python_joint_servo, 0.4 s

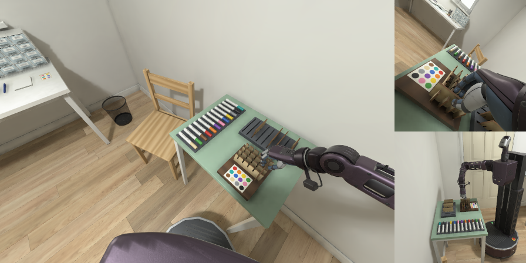R joints 70 71 -90 120 87 -37 -14, 407 -164 84, -1 8 -100, 51 86 7, 11, tips 12 27 104, 20 51 105, 5 51 105, -9 35 54, -18 33 49. Torso joints 655. Base. Camera 122 18 569, 59 18 -79, 28 -96 0
arm.servo_j([1.214, 1.241, -1.569, 2.098, 1.514, -0.652, -0.252])
arm.gripper.move(0.011)
arm.move_thumb(0.012, 0.027, 0.104)
arm.move_index(0.020, 0.051, 0.105)
arm.move_middle(0.005, 0.051, 0.105)
arm.move_ring(-0.009, 0.035, 0.054)
arm.move_little(-0.018, 0.033, 0.049)
torso.move(0.655)
base.move(0.000, 0.000, 0.000)

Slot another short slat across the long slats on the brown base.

arm.servo_j([1.276, 1.201, -1.520, 2.039, 1.606, -0.737, -0.282])
arm.move_thumb(0.012, 0.028, 0.105)
arm.move_ring(-0.009, 0.034, 0.055)
arm.move_little(-0.017, 0.033, 0.050)
